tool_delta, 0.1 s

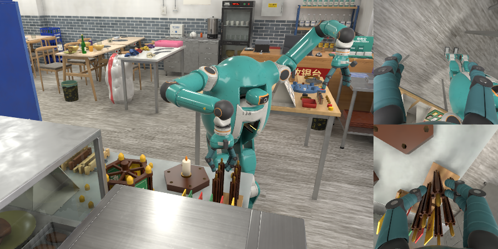R 131 594 977, 0 100 1, 97 0 24, 35, tips 0 -27 146, 12 25 147, -12 25 147. L 735 386 1413, 0 100 0, -93 0 -38, 126, tips 0 75 145, 12 -74 147, -12 -74 147. Base. Camera 756, 0 39 92, 100 0 0

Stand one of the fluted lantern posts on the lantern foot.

R500500500500500500493t500506500i500494500m500494500 L500500500 B500500500
